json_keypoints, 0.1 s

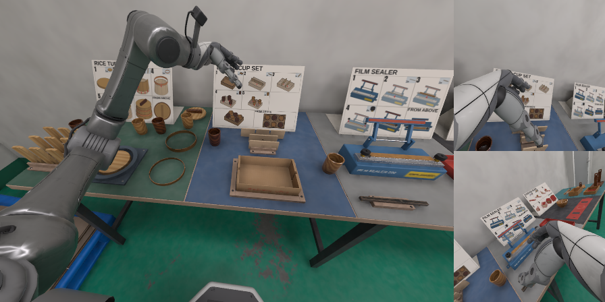R 374 -465 236, 70 42 -58, 50 -87 -3, 70, tips 12 10 134, 25 98 136, 6 93 135, -11 44 71. L 653 31 331, 17 -79 -59, -99 -12 -11, 104, tips 9 10 133, 25 -112 135, 7 -113 135, -11 -113 131. Base. Head 6 43. Camera 135 8 496, 72 8 -69, 11 -99 0
{"right": {"points": [289.4, -515.0, 305.6, 351.4, -425.8, 237.7, 395.7, -503.5, 235.0], "thumb": [11.9, 9.8, 134.1], "index": [25.5, 98.1, 135.6], "middle": [6.4, 93.0, 135.3], "ring": [-10.6, 43.6, 71.3]}, "left": {"points": [632.7, 125.3, 402.5, 591.6, 23.1, 324.4, 713.5, 38.4, 338.2], "thumb": [8.8, 9.9, 133.1], "index": [24.9, -112.5, 134.8], "middle": [6.5, -112.6, 135.3], "ring": [-11.4, -113.2, 131.3]}, "base": [0.0, 0.0, 0.000], "head": [0.111, 0.759]}

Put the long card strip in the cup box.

{"right": {"points": [334.3, -482.6, 296.9, 389.9, -398.8, 222.3, 431.4, -456.7, 222.3], "thumb": [13.9, 19.8, 134.1], "index": [25.5, 88.0, 135.6], "middle": [6.4, 81.9, 135.3], "ring": [-10.6, 43.6, 71.2]}, "left": {"points": [632.5, 125.4, 402.7, 591.4, 23.3, 324.6, 713.3, 38.4, 338.4]}}
